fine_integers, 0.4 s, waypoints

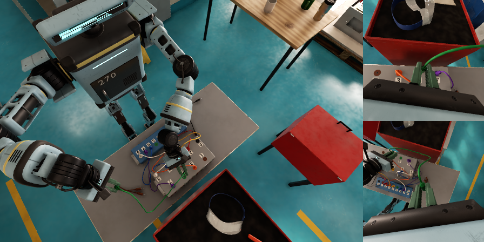R 558 -271 446, 29 16 -94, 50 -86 1, 11. L 658 -35 220, 69 -12 -71, -18 -98 0, 12. Base. Camera 735 -132 1149, -29 26 -92, 63 77 2
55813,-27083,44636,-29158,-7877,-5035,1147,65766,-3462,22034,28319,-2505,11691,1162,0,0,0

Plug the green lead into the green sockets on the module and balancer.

57854,-27284,40070,-29301,-8607,-3896,0,65874,-3262,17619,28330,-2408,11805,0,14,0,0
